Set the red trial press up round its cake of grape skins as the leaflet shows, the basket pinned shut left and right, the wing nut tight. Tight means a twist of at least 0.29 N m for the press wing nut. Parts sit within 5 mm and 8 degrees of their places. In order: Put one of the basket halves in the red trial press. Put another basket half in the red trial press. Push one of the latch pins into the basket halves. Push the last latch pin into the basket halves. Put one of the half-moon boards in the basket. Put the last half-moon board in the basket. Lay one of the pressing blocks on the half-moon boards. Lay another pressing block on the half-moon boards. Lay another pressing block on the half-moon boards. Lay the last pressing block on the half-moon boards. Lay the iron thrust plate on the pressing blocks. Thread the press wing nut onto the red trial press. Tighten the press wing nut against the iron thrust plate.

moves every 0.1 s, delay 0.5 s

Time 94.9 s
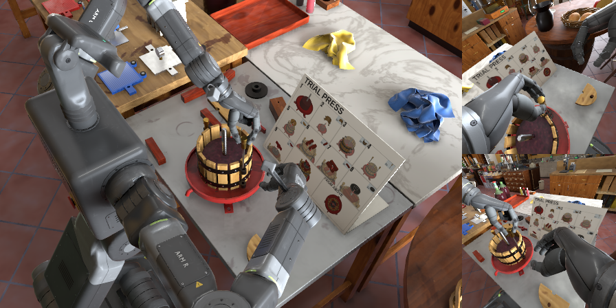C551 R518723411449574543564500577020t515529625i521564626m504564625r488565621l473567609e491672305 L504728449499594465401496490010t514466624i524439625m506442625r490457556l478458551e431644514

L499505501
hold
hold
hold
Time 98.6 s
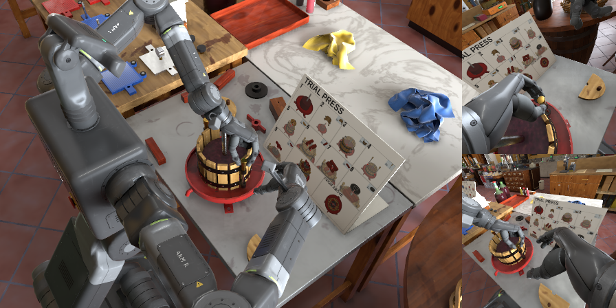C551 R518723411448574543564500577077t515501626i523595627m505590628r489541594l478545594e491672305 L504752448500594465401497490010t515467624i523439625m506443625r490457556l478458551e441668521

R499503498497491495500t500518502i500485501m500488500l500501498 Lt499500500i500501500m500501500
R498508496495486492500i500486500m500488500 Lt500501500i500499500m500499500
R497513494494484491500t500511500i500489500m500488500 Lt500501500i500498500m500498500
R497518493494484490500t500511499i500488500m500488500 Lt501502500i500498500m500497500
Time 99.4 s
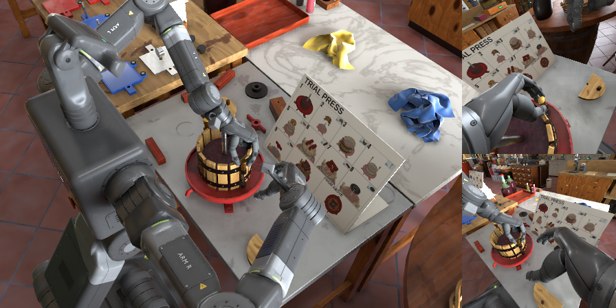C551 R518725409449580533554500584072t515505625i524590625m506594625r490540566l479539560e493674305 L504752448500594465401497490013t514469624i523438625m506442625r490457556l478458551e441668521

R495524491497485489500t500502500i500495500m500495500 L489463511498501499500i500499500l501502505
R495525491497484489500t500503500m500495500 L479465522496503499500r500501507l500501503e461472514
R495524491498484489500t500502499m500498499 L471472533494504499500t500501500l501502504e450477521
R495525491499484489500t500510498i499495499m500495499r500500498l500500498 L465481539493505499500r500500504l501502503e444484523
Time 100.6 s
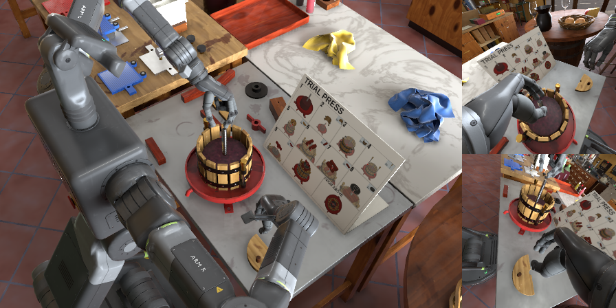C551 R515755397480598499493499600020t515530623i523565625m506566624r490540565l479539559e499684307 L485731470499589454400498499021t515471624i523435625m506435625r490460565l479462558e407657535

R498530494503488492500 L463493543494505501500
R499524497502491495500 L464493542493505501500
R500514498501495497500 L464493542493505501500
L467494539493505501500
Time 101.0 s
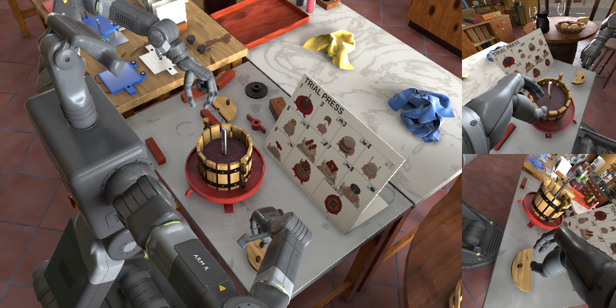C551 R514765393495600499471500596026t515526624i524567626m506567626r490540566l478539559e499685307 L470728486497584446400500505021t515471624i523435625m506435625r490460566l479461559e379674544

L471495534494505501500
L479497525495505501500
L490498514
L498499505
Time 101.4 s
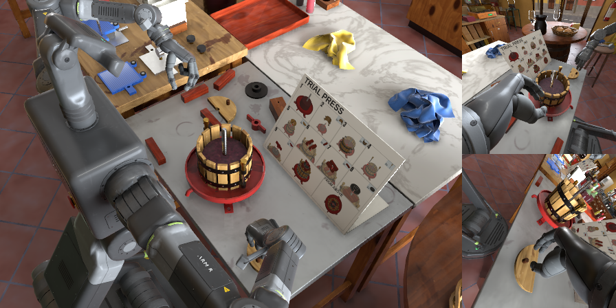C551 R513776391504600502457500590026t515526624i524567626m506567626r490540566l478539559e500688307 L456725502494580440401500511021t515471624i523435625m506435625r490460566l479461560e359686541

hold
L501500500500500501500
L500500500
R500499501
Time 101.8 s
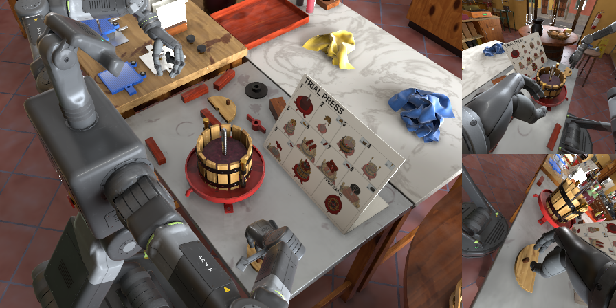C551 R513776391505600502457500590026t515526624i524567626m506567626r490540566l478539559e501689308 L445723513490575434401501516021t515471624i523435625m506435625r490460566l479461560e351690538

hold
hold
hold
hold
R501500500 L502500500
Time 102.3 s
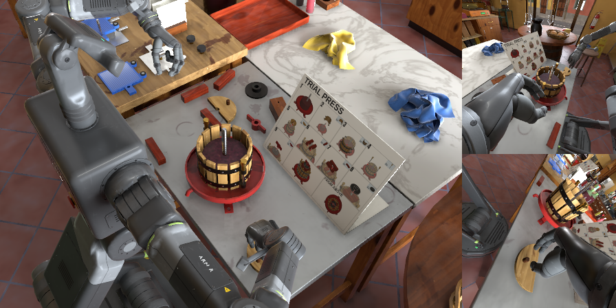C551 R513776391505600502457500590026t515526624i524567626m506567626r490540566l478539559e501689308 L445723514489575434401501517021t515471624i523435625m506435625r490460566l479461560e351690538

R502500500
L502500500
L501500500
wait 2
R500510500
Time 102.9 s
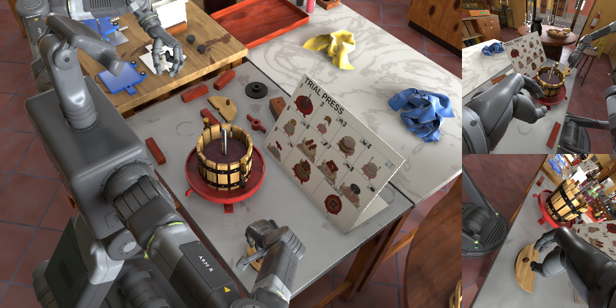C551 R513776391505600502457500590026t515526624i524567626m506567626r490540566l478539559e501689308 L445723514489575434401500517021t515471624i523435625m506435625r490460566l479461560e351690538

R500520500
R500525500
R501523501
R501519501
R501515500t500503500i500496500m500497500
R501509500t500505500i500494500m500494500
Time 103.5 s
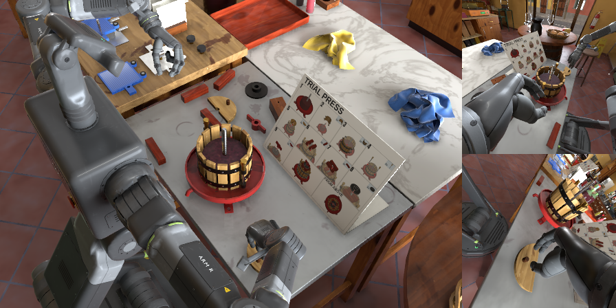C551 R514777391505600502457500590026t515526624i524567626m506567626r490540566l478539559e501690308 L445723513489575434401500517021t515471624i523435625m506435625r490460566l479461560e351690538

R501505500t500505500i500494500
Rt500505500i500493500m500494500
Rt500504500i500493500m500494500
Rt500504500i500493500m500494500
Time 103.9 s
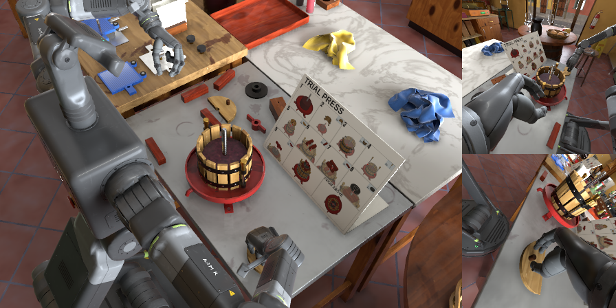C551 R514787391505600502457500590026t515526624i524567626m506567626r490540566l478539559e502697309 L445723513489575434401500517021t515471624i523435625m506435625r490460566l479461560e351690538

Rt500505500i500493500m500494500
Rt499500500i499498499
Rt500506498i498495498m500497498
Rt501512496i498494497m499495497r500500497l501500497
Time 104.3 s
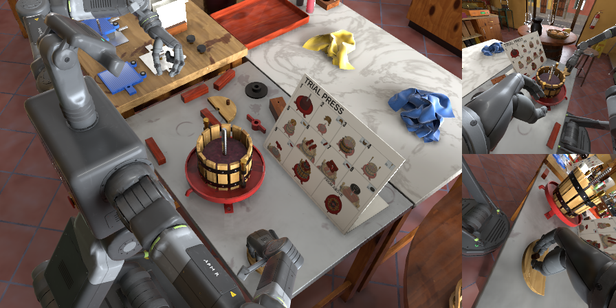C551 R514789391505600502457500590014t515532624i524560626m506561626r490540566l478539559e503699309 L445723513489575434401500517021t515471624i523435625m506435625r490460566l479461560e351690538

Rt502517494i499496497m499495496
Rr500500497
Rt503515495i499495497r500500497l501501497
Rm500493497
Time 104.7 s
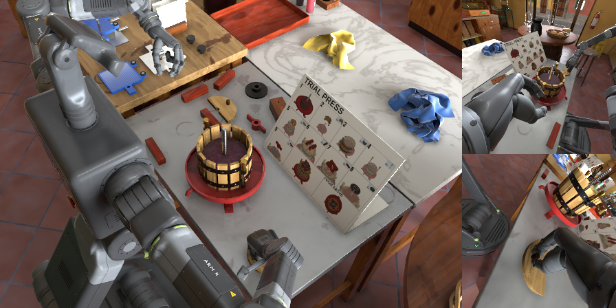C551 R514789391505600502457500590007t515533625i525555627m507556627r490540566l478539559e502699309 L445723513489575434401500517021t515471624i523435625m506435625r490460566l479461560e351690538

Rt502509497i499495498m500494497r500500497l500500498
R500498500m500494498r500500497l500500498
R500497500i498495498l500500498
R500495500r500501498l500501498
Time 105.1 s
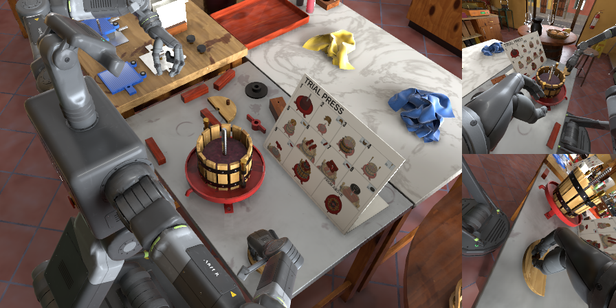C551 R514789391505600502457500590004t514535624i524553626m506556625r490540563l479539557e503699309 L445723513489575434401500517021t515471624i523435625m506435625r490460566l479461560e351690538

R501492501
R501489501
R500486500t501510497r499501499l500501499
R500483500
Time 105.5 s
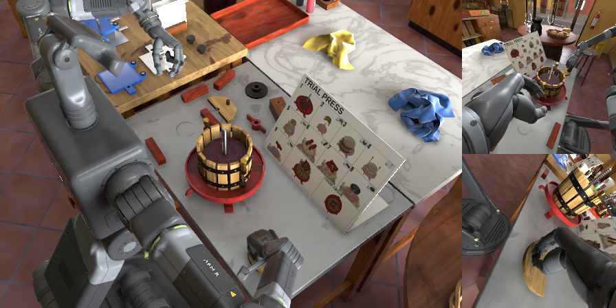C551 R514789391505600502457500590005t515535624i524554625m506556625r490540559l479540554e502699309 L445723513489575434401500517021t515471624i523435625m506435625r490460566l479461560e351690538

R500482500t501512497m500494497r500501499
R501488500t502513496i499494498m500493496r500501499
Rt502515495i498493497m499492496
Rm499492496r500501499
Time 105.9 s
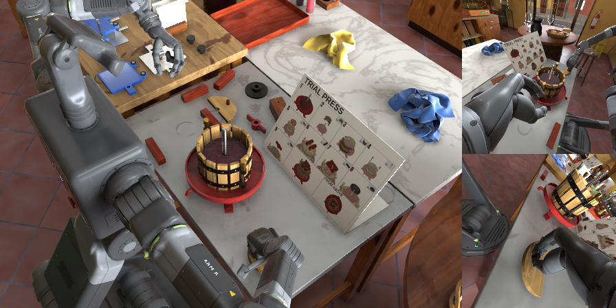C551 R514787391505600503457500590005t515535624i524554625m506556626r490541558l479541552e502697309 L445723513489575434401500517021t515471624i523435625m506435625r490460566l479461560e351690538

hold
R500499501
hold
hold
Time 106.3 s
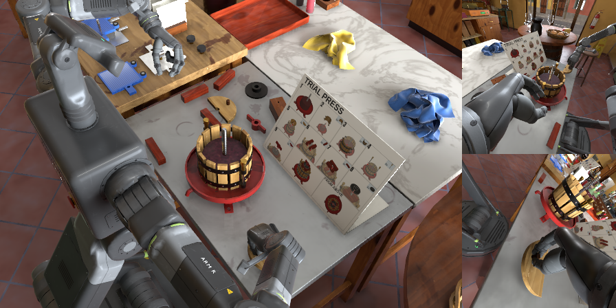C551 R514781391505600502457500590005t515535624i524554626m506556626r490542556l478542551e501692308 L445723513489575434401500517021t515471624i523435625m506435625r490460566l479461560e351690538

hold
R498487504
R496474509
R492464517
R488460523501499500500
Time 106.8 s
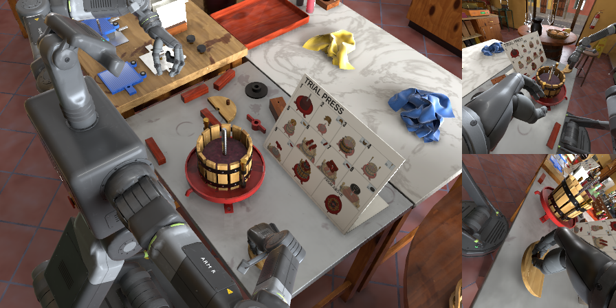C551 R514781391505600502457500590004t515536624i524554625m506556625r490543556l478542551e501692308 L445723513489575434401500517021t515471624i523435625m506435625r490460566l479461560e351690538

R485458529501498499500t501514496
R483458533501498499500
R481459537
R481461537501499499500
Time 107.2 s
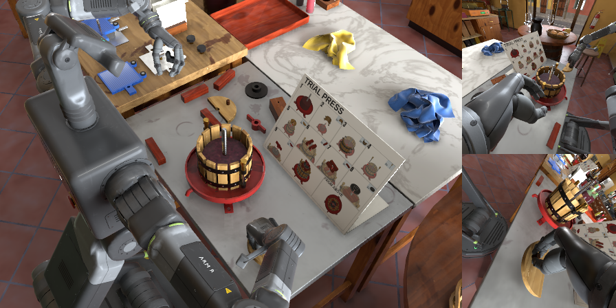C551 R513775393505600502457500590004t515536624i524554625m506556625r490543556l478542551e501691308 L445723513489575434401500517021t515471624i523435625m506435625r490460566l479461560e351690538

R481462539501498499500
R481464539
R480464541501499500500
R478465542501499499500
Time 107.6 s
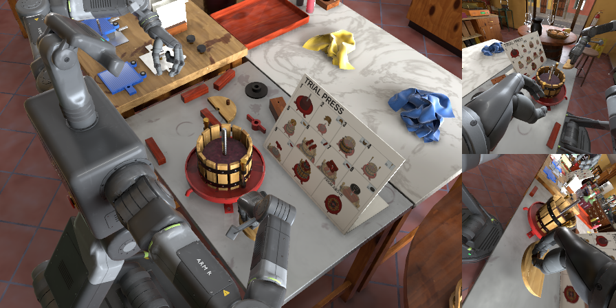C551 R507759405506600504455500589004t515536624i524554625m506556625r490543556l478542551e502693309 L445723513489575434401500517021t515471624i523435625m506435625r490460566l479461560e351690538

R478467542501498499500
R478468543501498499500
R478470543501498499500
R476472544502498499500
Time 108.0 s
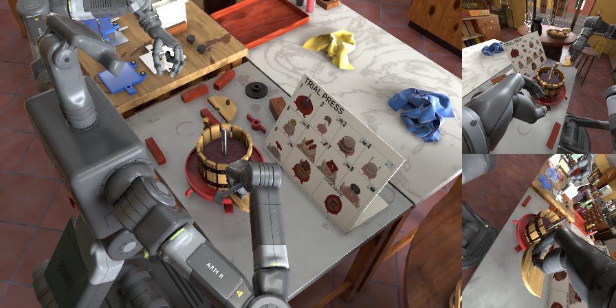C551 R499744420507600505453499588004t515536624i524554625m506556626r490543556l478542551e511710320 L445723513489575434401500517021t515471624i523435625m506435625r490460566l479461560e351690538

R476475545502498499500
R476481544502498499500
R480500537
R484520528501499499500
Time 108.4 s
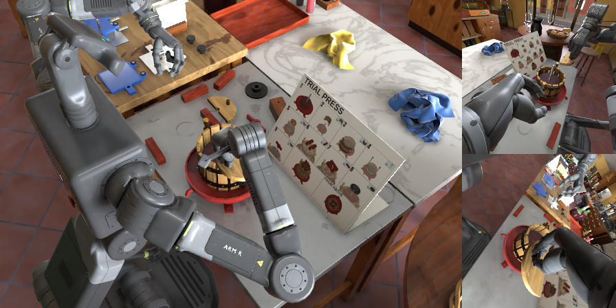C551 R491732437509599506451499587004t515536624i524554625m506556625r490543556l478542551e524720347 L445723514489575434401500517021t515471624i523435625m506435625r490460566l479461560e351690538

R492536514t500514495i499493498
R497541504
R500538498
R500530497
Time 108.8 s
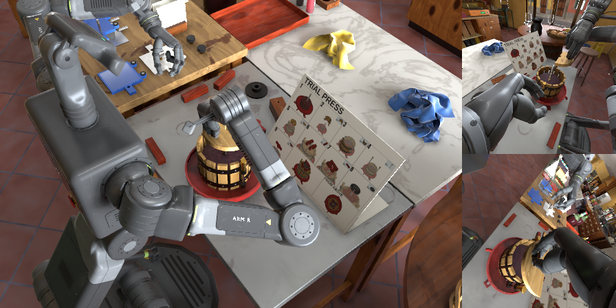C551 R482723454510599508449498586004t515536624i524554625m506556625r490543556l478542551e530718376 L445723514489575434401500517021t515471624i523435625m506435625r490460566l479461560e351690538

R500518498
Ri498494498m500491495
hold
hold
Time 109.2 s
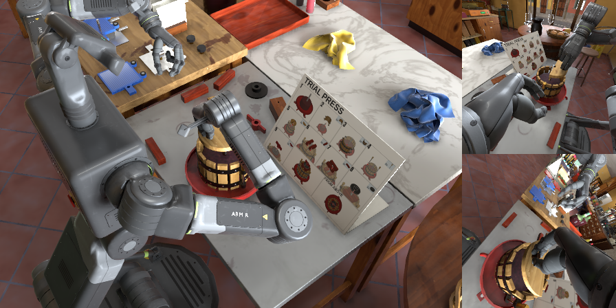C551 R478737460510599508449499586004t515536624i524554626m506556626r490543556l478542551e527724381 L445723514489575434401500517021t515471624i523435625m506435625r490460566l479461560e351690538

hold
hold
hold
hold
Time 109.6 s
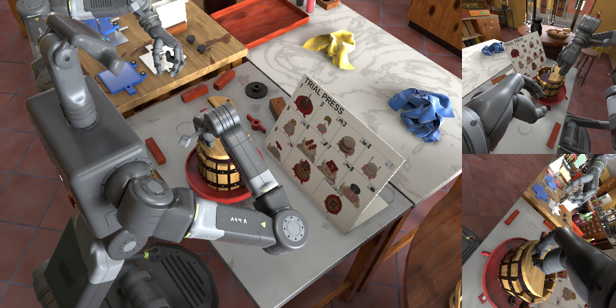C551 R478743460511599508449498586004t515536624i524554626m506556626r490543556l478542551e525729377 L445723514489575434401500517021t515471624i523435625m506435625r490460566l479461560e351690538

hold
hold
R500499498
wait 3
R502500499501502502500
R504502500501504503500
R504504500501504503500
R502506500
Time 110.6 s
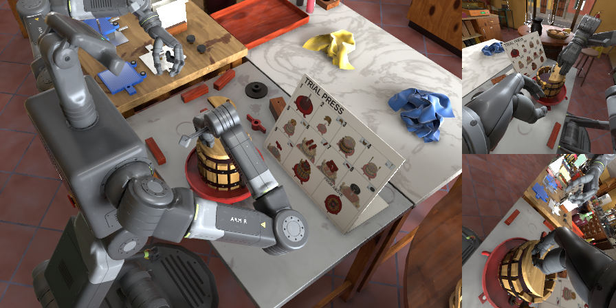C551 R478743460511599508449498586004t515536624i524554626m506556625r490543556l478542551e525729377 L445723514489575434401500517021t515471624i523435625m506435625r490460566l479461560e351690538

R500507499
R500507499
R500508499
R500510499t502514495
R500513499
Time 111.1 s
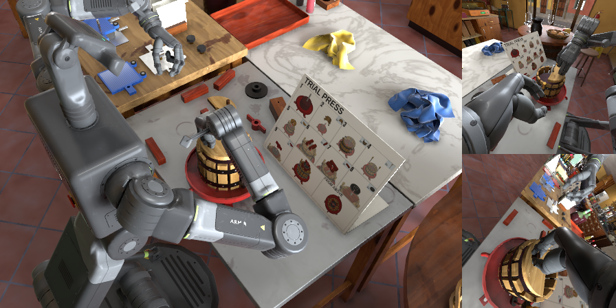C551 R479744460508599509452496588004t515536624i524554626m506556625r490543556l478542551e524730375 L445723514489575434401500517021t515471624i523435625m506435625r490460566l479461560e351690538

R501515499
R501516499
R501515499
R500513499
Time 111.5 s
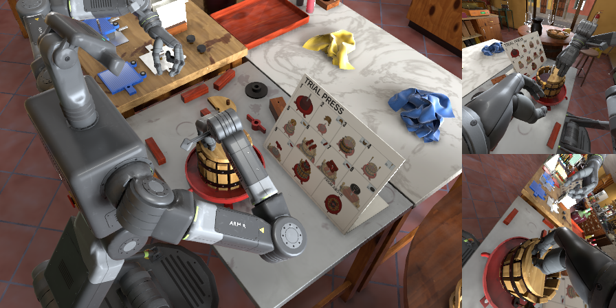C551 R479747460508599509452496588004t515536624i524554626m506556625r490543556l478542551e523732374 L445723514489575434401500517021t515471624i523435625m506435625r490460566l479461560e351690538

R501510499
hold
hold
hold
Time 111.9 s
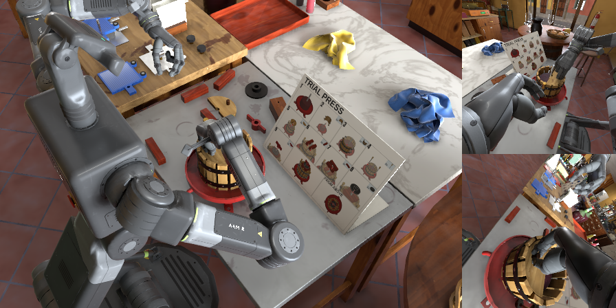C551 R479753460508599509452496588004t515536624i524554626m506556625r490543556l478542551e522735372 L445723514489575434401500517021t515471624i523435625m506435625r490460566l479461560e351690538

hold
hold
R500500500499499500500
R500502500499498500500
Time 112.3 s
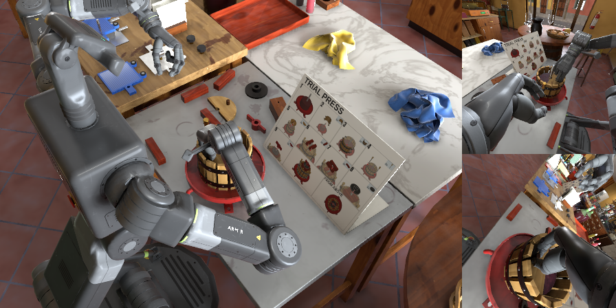C551 R479758460508599509452496588004t515536624i524554626m506556625r490543556l478542551e521737370 L445723514489575434401500517021t515471624i523435625m506435625r490460566l479461560e351690538

R500503500
R501504499
R501503499
hold
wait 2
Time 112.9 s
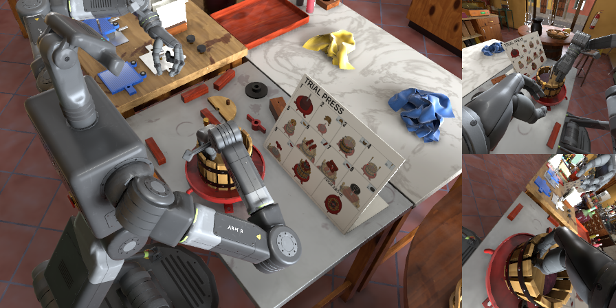C551 R479758460508599508451497587004t515536624i524554626m506556625r490543556l478542551e521737370 L445723514489575434401500517021t515471624i523435625m506435625r490460566l479461560e351690538

hold
Rt501507498i499497499m500495498 L508503504505506499500t500502500i500498500m500498500e514493505
Rt500501500i500499500m500499500 L516507509510511498500e526485510
Rt500499500i500501500m500501500 L522513513513515497500e535484513
Rt500499500i500502500m500502500 L524518515514515496500
Rt500498499i500502499m500502499 L525522516514515495500
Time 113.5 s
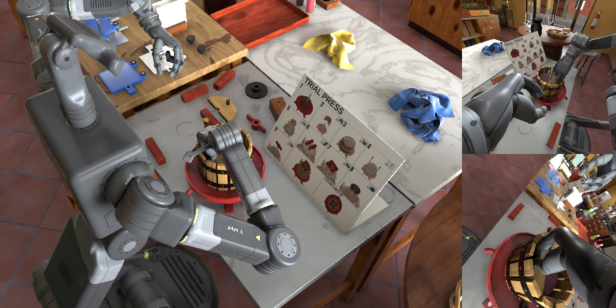C551 R479759460508599508451497587004t515536624i524554626m506556625r490543556l478542551e520737370 L445723514489575434401500517021t515471624i523435625m506435625r490460566l479461560e351690538

R500497499t500498500i500503500m500503500 L526523517513515495500
R500486499t500497500 L526525517513515494500
R501473499t500499500 L526526518513515493500
R502461498500500501500t500501500 L526527518512516492500
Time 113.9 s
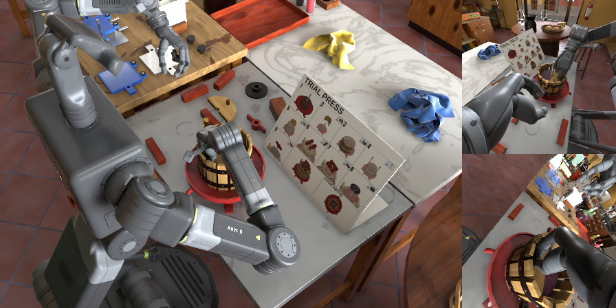C551 R479759460508599508451497587007t515534625i525555626m506557626r490543556l478542551e520737370 L450726517484581444404500528025t515473624i523433625m506433625r490460566l479461560e359685541

R504455495499502503500e508488508 L526528518512515492500e534504503
R511458488496506507500e513476499 L526528518511515491500e533505501
R518467479494510511500i499503500r500500503l500500503 L526528518511515491500
R524476472493512513500i499503499r500499504l500499503 L525529518511516490500
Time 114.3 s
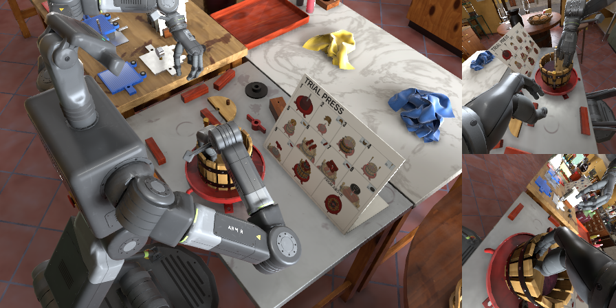C551 R479758460508599508451497587012t515532624i525558626m506560626r490543556l478542551e521736370 L459736525480591463412500548025t515473624i523433625m506433625r490460566l479461560e374684545

R526481469493512514500r500498507l501498506 L524528518511516489500
R527484468494512514500r500499504l500499503 L523528518510515489500
R528486467494512515500r499501503l500500503 L522529517508515489500
R528487466495512515500r500500502l500500502 L522530517508515488500
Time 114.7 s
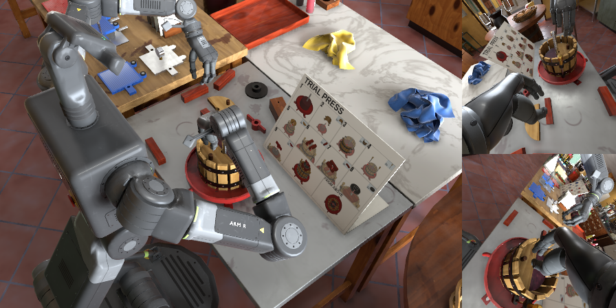C551 R481742459504600507453496588012t515533624i525558626m506561626r490543556l478542551e524730374 L470747533484597481424500565025t515473624i523433625m506433625r490460566l479461560e387685546

R529488465496512515500r500500502 L520531516508515488500e523519494
R529489465496512515500 L516531513507513489500
R529490465497512515500r500499501l500500501 L512529509505510491500
R528490465497512515500r500499501 L506520505502506495500
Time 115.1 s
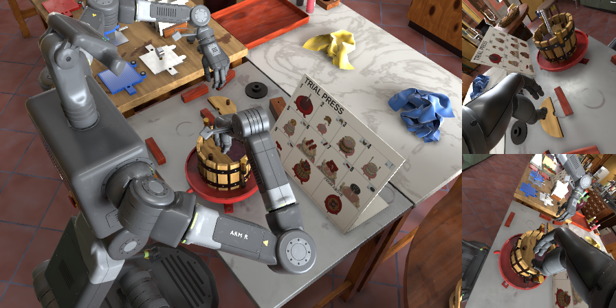C551 R490734447486599499469497595013t515533624i524561625m506561626r490541562l479540556e527723360 L480759541495600497439500579025t515473624i523433625m506433625r490460566l479461560e399691545

R528490465498512515500r500499501
R526491467499511515500l501499501
R526492468499512515500
R523493471500512515500
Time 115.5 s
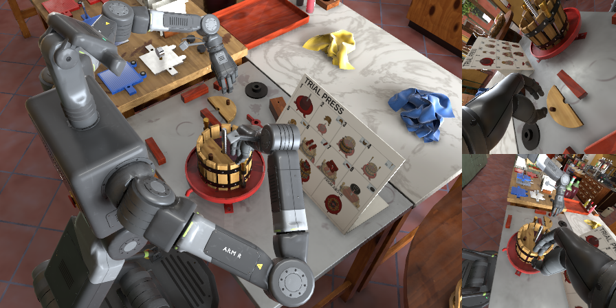C551 R501729434466594497486498599013t515533624i524561625m506561626r490541564l478540558e523719342 L489771548511599506456500590025t515473624i523433625m506433625r490460566l479461560e408699543

R520494475500511514500
R512496484500507509500
hold
hold
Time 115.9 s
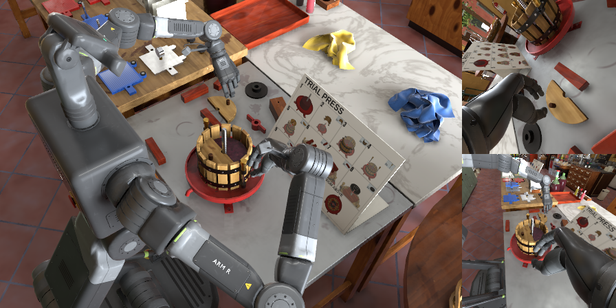C551 R511726421447585502502499600013t515533624i524561625m506561626r490540566l478539559e516713327 L491777549515599506461500592025t515473624i523433625m506433625r490460566l479461560e411704542

R499499500500500500500 L499499501500500499500
R499499500
hold
L499499499
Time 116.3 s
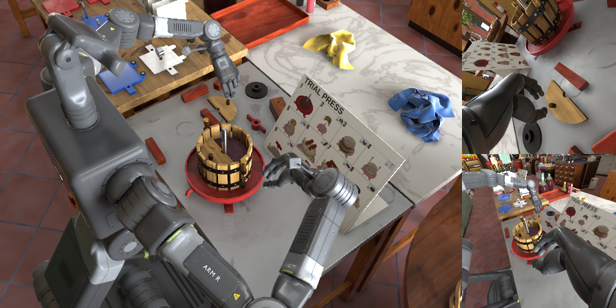C551 R519723411434574511516500599013t515533624i524561625m506561626r490540566l479539560e510707317 L491776549515599507461500592025t515473624i523433625m506433625r490460566l479461560e411704542

hold
hold
hold
R498499500
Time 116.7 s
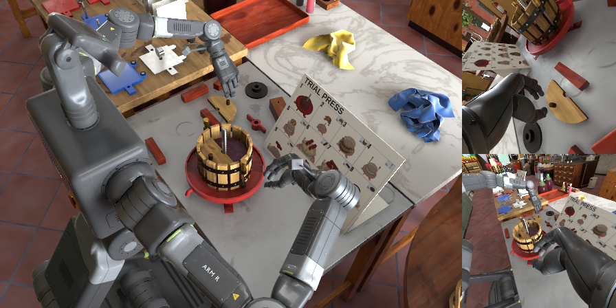C551 R519723411434574511517500599013t515533624i524561625m506561626r490540566l479539560e510706317 L491776550516599507461500592025t515473624i523433625m506433625r490460566l479461560e411704542

R497499500 L498498500
R497499500 L497498500
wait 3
L501509500
L502519500
